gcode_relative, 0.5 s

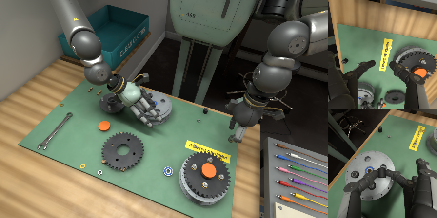R 429 -88 97, -36 61 -71, 85 53 2, 14, tips 0 -18 144, 23 82 144, 0 13 146, -23 80 145. L 464 209 145, -1 0 -100, 100 9 -1, 32, tips 0 26 145, 23 -103 129, 0 -24 146, -23 -100 132. Base. Camera 869 65 626, -64 -15 -76, -34 94 10

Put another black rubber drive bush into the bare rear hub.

T1 G91 G1 X-13.2 Y-1.1 Z15.0 A7.0 B-17.7 C15.9 S0.0
T2 G91 G1 X0.0 Y0.0 Z0.0 A0.0 B0.0 C0.0 S31.7
